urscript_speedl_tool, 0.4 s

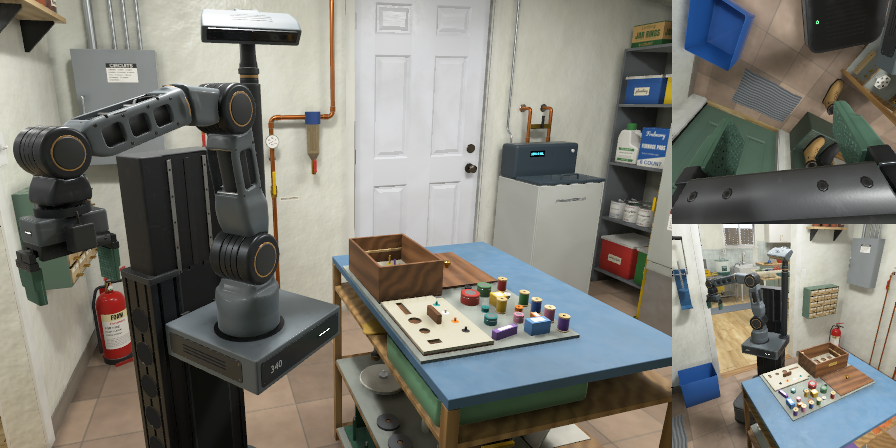R -382 252 618, 0 100 0, 56 0 83, 94. Base. Camera 561, 0 26 96, 100 1 0

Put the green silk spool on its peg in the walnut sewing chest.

speedl(in_tool([-0.003, -0.001, 0.000, 0.00, 0.00, 0.00]), a=5)
rq_move(0)
set_base([0.077, 0.010, 0.645])
